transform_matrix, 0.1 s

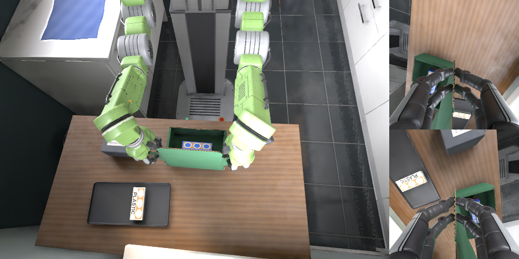R 596 -115 1024, 2 6 -100, -96 28 0, 0, tips 18 -4 146, 18 9 145, -18 8 147, -18 -5 146. L 598 157 1026, 2 -6 -100, 96 29 1, 0, tips 18 6 146, 18 -7 146, -18 -7 146, -18 6 146. Base. Camera 757 99 1717, -34 -10 -94, -8 99 -8
right matrix: -0.282 -0.959 0.023 0.596 -0.957 0.283 0.064 -0.115 -0.068 -0.004 -0.998 1.024; gripper: 0.000; thumb: 0.018 -0.004 0.146; index: 0.018 0.009 0.145; middle: -0.018 0.008 0.147; ring: -0.018 -0.005 0.146
left matrix: -0.284 0.958 0.024 0.598 0.957 0.285 -0.061 0.157 -0.066 0.006 -0.998 1.026; gripper: 0.000; thumb: 0.018 0.006 0.146; index: 0.018 -0.007 0.146; middle: -0.018 -0.007 0.146; ring: -0.018 0.006 0.146
base: 0.000 0.000 0.000

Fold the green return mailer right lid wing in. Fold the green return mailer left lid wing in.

right matrix: -0.437 -0.899 0.034 0.591 -0.896 0.439 0.063 -0.112 -0.071 -0.003 -0.997 1.024; thumb: 0.018 0.012 0.137; index: 0.018 -0.013 0.133; middle: -0.018 -0.018 0.132; ring: -0.018 0.019 0.132
left matrix: -0.446 0.894 0.037 0.592 0.893 0.447 -0.059 0.154 -0.069 0.007 -0.998 1.025; thumb: 0.018 -0.011 0.138; index: 0.018 0.015 0.133; middle: -0.018 0.015 0.134; ring: -0.018 -0.016 0.133
